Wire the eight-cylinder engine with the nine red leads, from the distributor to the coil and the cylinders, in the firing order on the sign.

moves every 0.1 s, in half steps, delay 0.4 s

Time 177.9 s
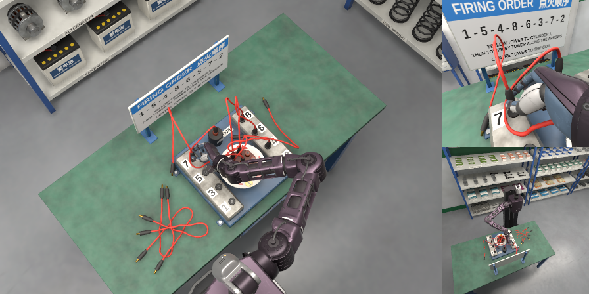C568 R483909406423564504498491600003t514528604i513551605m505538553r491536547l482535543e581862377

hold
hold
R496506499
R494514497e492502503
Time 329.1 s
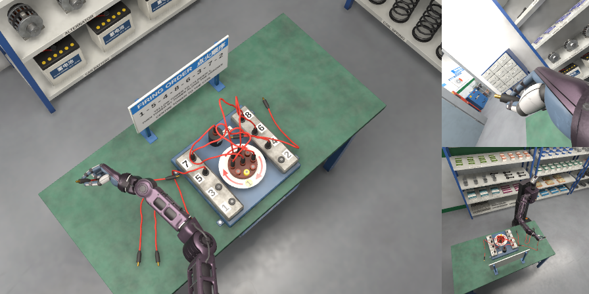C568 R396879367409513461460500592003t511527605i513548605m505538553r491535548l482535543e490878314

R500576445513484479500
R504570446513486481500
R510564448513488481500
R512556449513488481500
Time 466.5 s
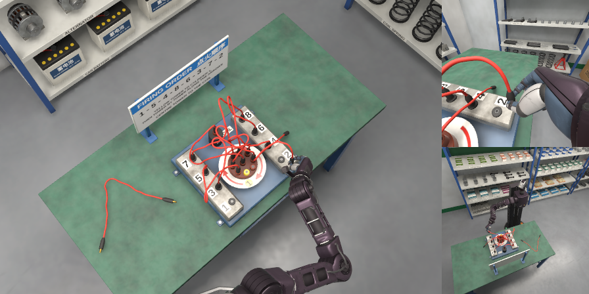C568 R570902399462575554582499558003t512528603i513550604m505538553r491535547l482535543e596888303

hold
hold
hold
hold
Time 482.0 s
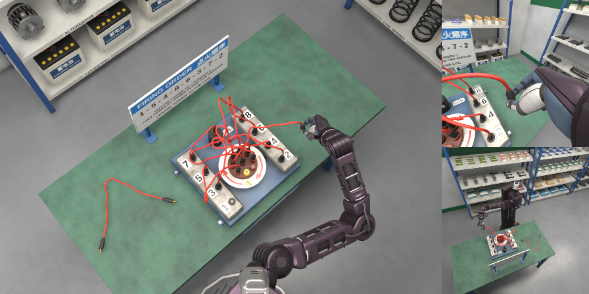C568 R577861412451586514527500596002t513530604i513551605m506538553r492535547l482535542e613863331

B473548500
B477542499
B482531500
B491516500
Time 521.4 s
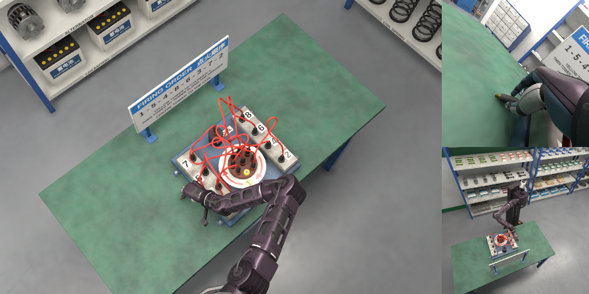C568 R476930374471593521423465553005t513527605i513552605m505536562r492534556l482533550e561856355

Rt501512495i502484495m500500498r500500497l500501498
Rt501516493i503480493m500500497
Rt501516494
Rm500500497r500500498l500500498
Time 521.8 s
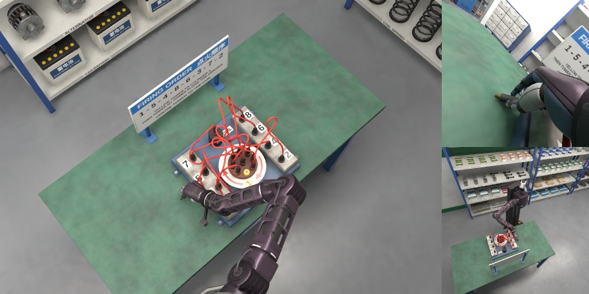C568 R476930374471593521423464553002t513530605i513552606m505536562r492534556l482533550e561856355

R500500500500500500500r500500498
Rm500500497r500500498l500500498
hold
Rm500500497r500500498l500500498
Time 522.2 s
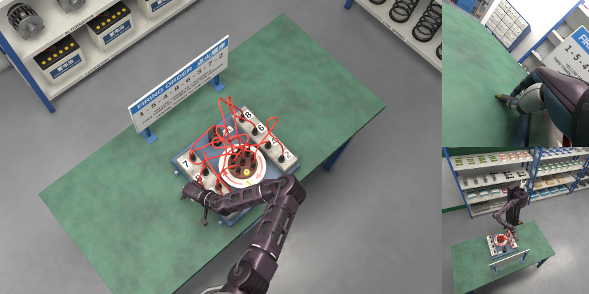C568 R476930374471593521423465552001t513530604i513550606m505536559r492534553l482534547e561856355

hold
Rt501511496i502488495m500500501r500500499l501500500
Rt500501499i500498499m500501503r500500502l500500501
Rt500494500i500505500m500500504r500501504l500499505
Rt500494500i500506500m500500502
Rt500494500i500506500m500500502r500500503l500499504
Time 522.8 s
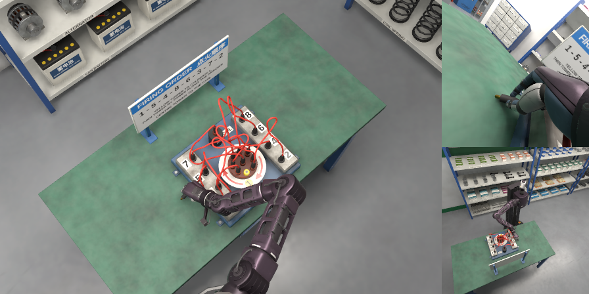C568 R476930374471594521423465552001t513530605i513549606m505537555r492534550l482534545e561856355

Rt500497500m500500502l500500503
Rt500499500i499501500r500500501l499500503
R500502502m500500502
R500506506m500500502
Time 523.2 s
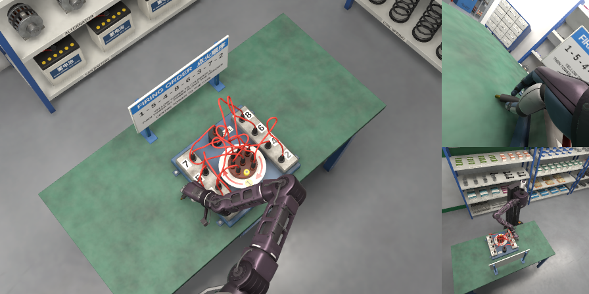C568 R476929374472593521423465552010t513524605i513555606m505537559r492534554l483533549e561856355

R500510510
R500510508
Rl499500500
hold
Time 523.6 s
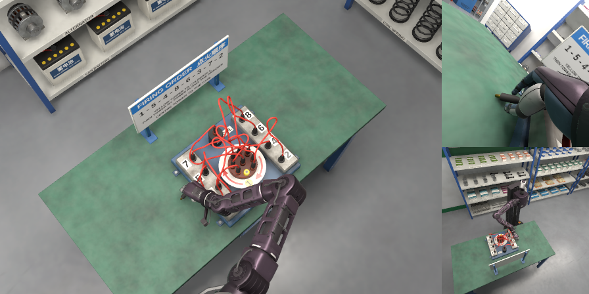C568 R477930374472593521423465552011t513522605i512556606m505537561r492534555l482533551e561856355

Rt500505500i501494500l500500499
hold
Rt500505500i501493500r500500501
Rt500505500i500500499
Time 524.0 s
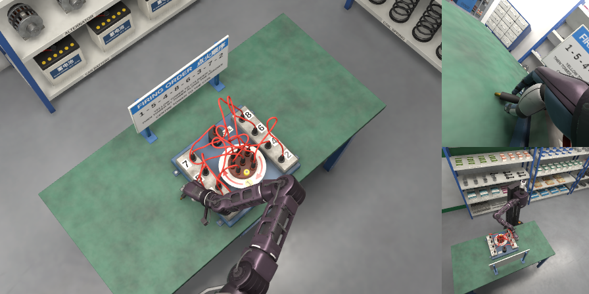C568 R477930375472593522422464552011t513522605i512556606m505537562r492534555l482533551e560856356

Rt500503500
Rt500506498i501491497r499500499
Rt501510496i502484496m500500497r499500497l500500498
Rt501514494i503481494
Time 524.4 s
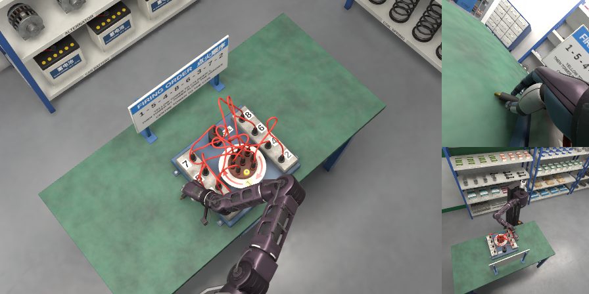C568 R477931375472593522422465552005t513527605i513553606m505537562r492534556l483533550e560856356

Ri503482494l500500498
Rm500500497r500500498l500500498
Rt501514495r500500498
Rm500500497r500500498l500500498
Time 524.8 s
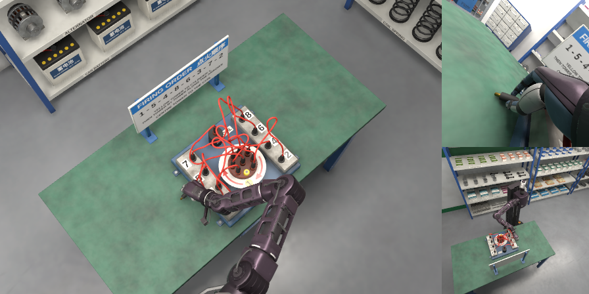C568 R476931375472594522422465552003t513528604i513550605m505537560r491534554l483533548e560856356

hold
Rm500500497r500500498l500500498
Rt501513496i503486495m500500499l500500499
Rt500506498i501494497m500500502r500500501l500500501
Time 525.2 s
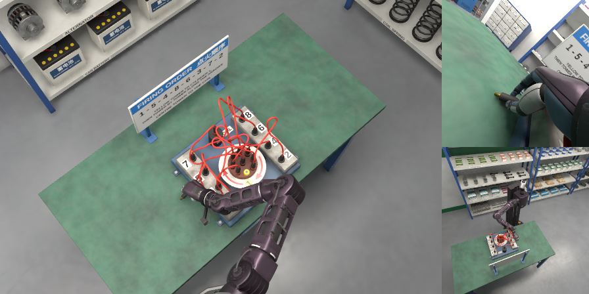C568 R476931375472594521422465552003t513528604i513550605m506537557r492534552l483534547e560856356

Rt500498500i500503499m500500505r500500503
Rt500495501i499505500m500500503r500500503l499499501
Rt499495500i499505500m500500502r500501503l499499502
R502502502i499504500m500500502r500500502l499499502
R502504504t500499500l499499503
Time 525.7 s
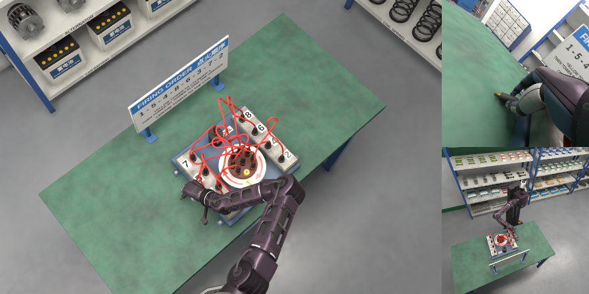C568 R476931375472594521422465552004t513527604i513551605m506537558r492534552l483534547e560856356

R502506506i500501500r500500501l499499503
Rt500505500i500496500m499500502
R500506506t500506500
Rm500500501l499500501
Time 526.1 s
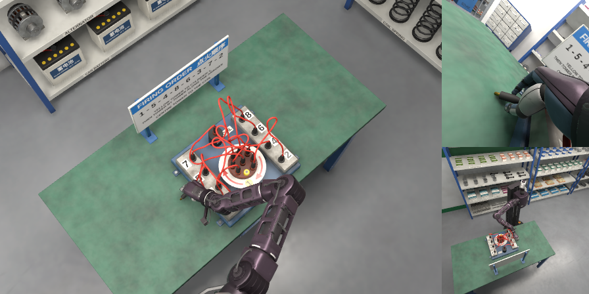C568 R477931375472594522422465552011t512522604i512556605m506537560r492534555l483533548e560856356

Rt500504500i500501500
Rt500504500
Rt500502499i500497499
Rt501507498i502490498m500500499r500500499l499501499
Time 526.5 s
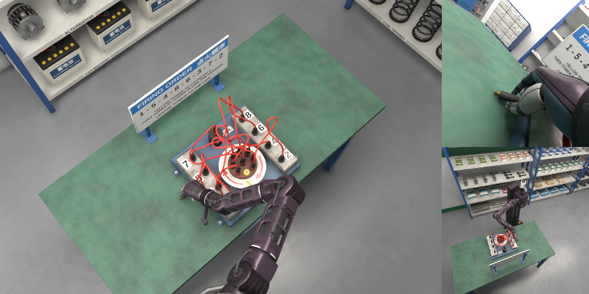C568 R477931376472593522422465552005t513527605i513554605m505537562r492534555l483532550e560857356

Rt501512495i502485496m500500497r500500497l500500498
Rt501514495i502485495l500500498
Rm500500497l500500498
R502504502m500500497r499500498l499500498
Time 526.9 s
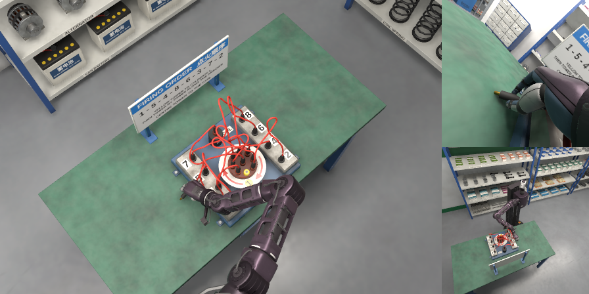C568 R477931376472593522422465552004t513529604i513554605m506537562r492534555l483533549e560857356

Rr499500498
Rm500500497r500500498l499500498
hold
Rm500500498r500500498l500500498
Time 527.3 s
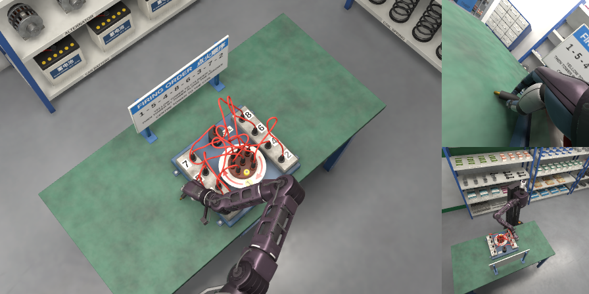C568 R476931376472594522422465552002t513530604i513552605m506537558r492534552l484533547e560857356

Rm500500498r500500498
hold
hold
Rm500501498r499501498l499500499
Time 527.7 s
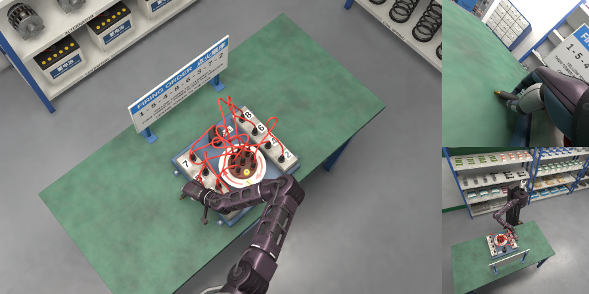C568 R476931376472594522422465552002t513530604i513552605m506537555r492534550l483534545e560857356

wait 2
R494486492496498504500t502517494i503483494r500501499l499501499
R484470480492496504500t503525488i505475489m500500501
R478456460488494506500t503527487i505474487
R476456438484490508500i505473487r499501499
R480460424480488510500t503527487
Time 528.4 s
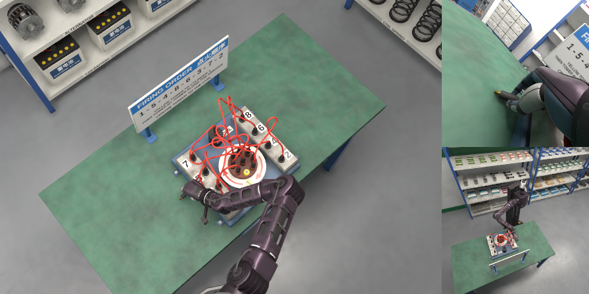C568 R476931376472594521422465552003t513530604i513552605m506538552r492535548l483534544e560857356

R481464420480486508500
R485468420480486508500
R485468418480486508500
R486470418480488508500
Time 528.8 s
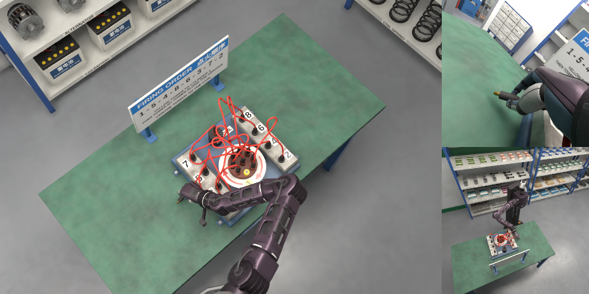C568 R473924368468594512421466551002t513530604i514552605m506538553r491536547l482535543e562854355

R486470420480488506500
R486474428482488506500
R488478440484490504500
R492486464
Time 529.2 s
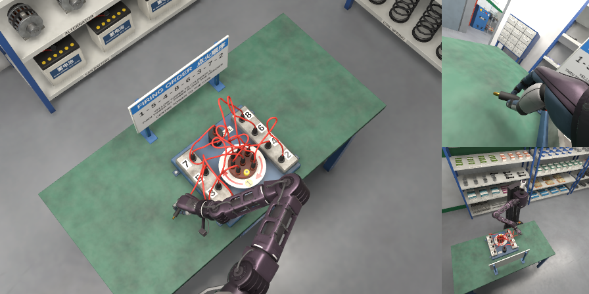C568 R470918352463593497418469548002t513530604i514552605m506538553r491536547l482535543e563852355

R496494484496498502500
hold
hold
hold
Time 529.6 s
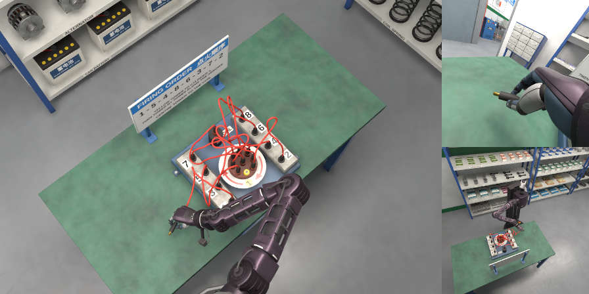C568 R468913339460590484416471546002t512530604i514552605m506538553r491536547l482535543e563852355

hold
hold
R498474500502498498500
R500448502504496496500
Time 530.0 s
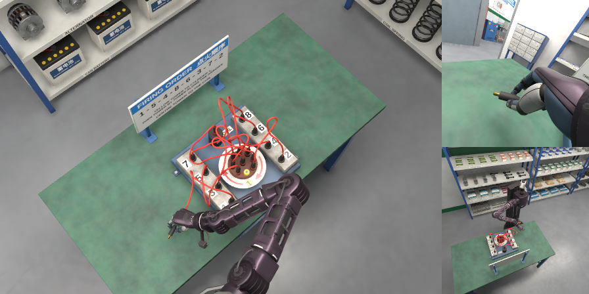C568 R468913338460590483416471546002t512530604i514552605m506538553r491536547l482535543e563852355

R508422516510494490500
R518412534516492486500
R532410562520488484500e552446468
R544416580522486482500
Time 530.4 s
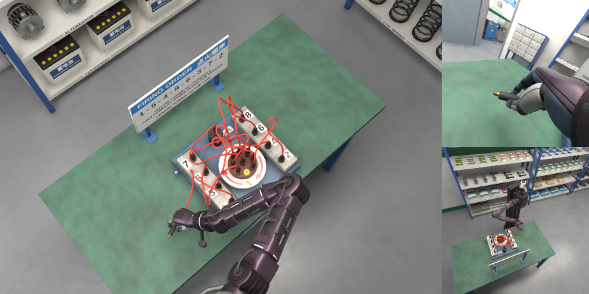C568 R468909338461591484415472545002t512530604i514552605m506538553r491536547l482535543e564850354

R551420592526484484500
R551422592528482482500
R551422592528482484500
R551424590528482484500
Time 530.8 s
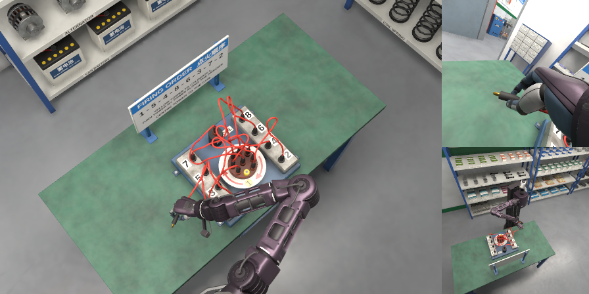C568 R474893349471595493410475536002t512530604i514552605m506538553r491536547l482535543e572841349

R561430588532480484500e522486476
R572440582536478484500
R592464563542474484500
R608492541548472484500
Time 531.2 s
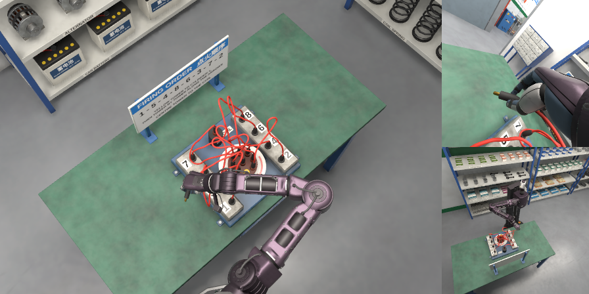C568 R484878368481598508404480522002t513530604i514552605m506538553r491536547l482535543e578832343

R618522513550470486500
R622544491548470490500
R622560477546470492500
R618566475544472494500
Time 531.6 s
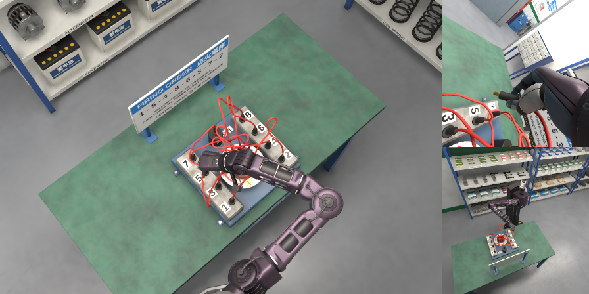C568 R501870382488594531401487502002t513530604i514552605m506538553r491536547l482535543e585830335

R600572485542472496500
R580576502536474498500t505527487m500500499
R542576524528478500500
R510566542520486500500
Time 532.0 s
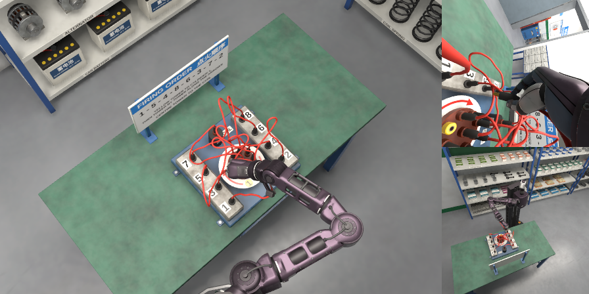C568 R524880380484582555402494480002t512530604i514552605m506538553r491536547l482535543e599836315

R486552548512490498500
R484540544508494498500
R488524526
hold
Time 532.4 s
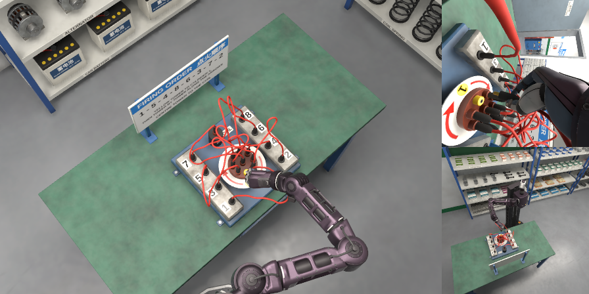C568 R534893384474569567406498466002t514530604i514552605m506538552r491536547l482535543e601854308

Rt502527486
hold
hold
hold
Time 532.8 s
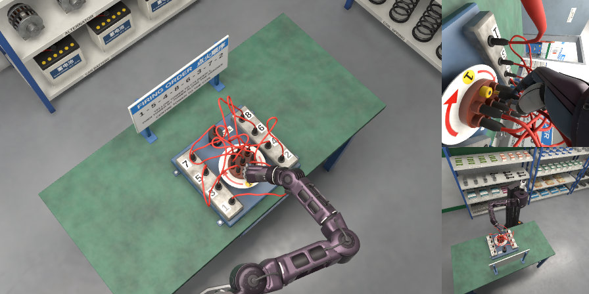C568 R532899390473567569407500463002t515530604i514552605m506538552r491536547l482535543e598858314

R496502504
R496506508t501526487i505472486
hold
R498502504
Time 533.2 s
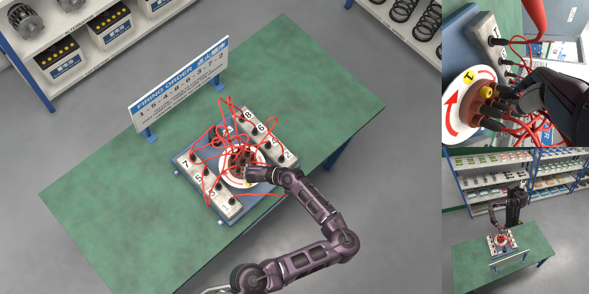C568 R533899390473567569407500463002t515531604i514552605m506538552r491536547l482535543e598858314

hold
hold
hold
hold
